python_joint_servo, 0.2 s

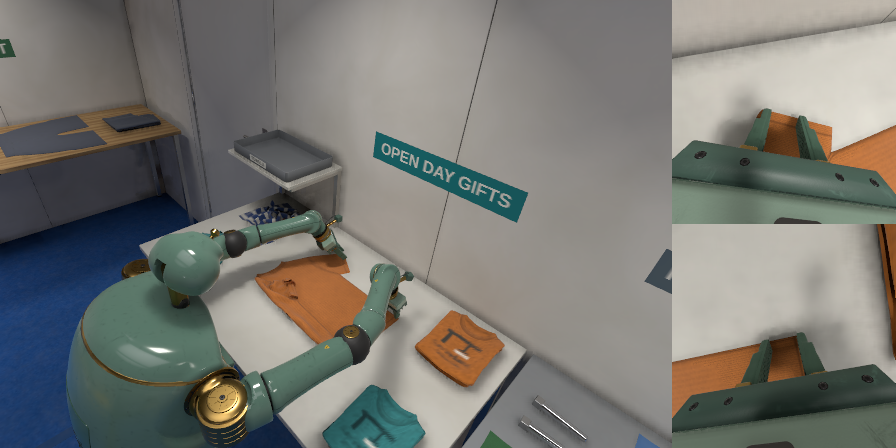R joints 109 12 -96 44 -120 82 8, 773 -143 22, 34 1 -94, 5 -100 0, 36. L joints 97 17 -65 38 91 -67 -172, 832 181 34, 55 -29 -78, -45 -89 1, 36. Torso joints 155. Base. Camera -9 -687 997, 56 61 -56, 76 -65 5
right.servo_j([1.904, 0.203, -1.673, 0.774, -2.087, 1.438, 0.147])
right.gripper.move(0.036)
left.servo_j([1.699, 0.289, -1.128, 0.664, 1.596, -1.172, -2.996])
left.gripper.move(0.036)
torso.move(0.155)
base.move(0.000, 0.000, 0.000)

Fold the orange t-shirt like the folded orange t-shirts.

right.servo_j([1.902, 0.206, -1.673, 0.776, -2.088, 1.435, 0.148])
left.servo_j([1.696, 0.292, -1.129, 0.669, 1.594, -1.170, -2.995])
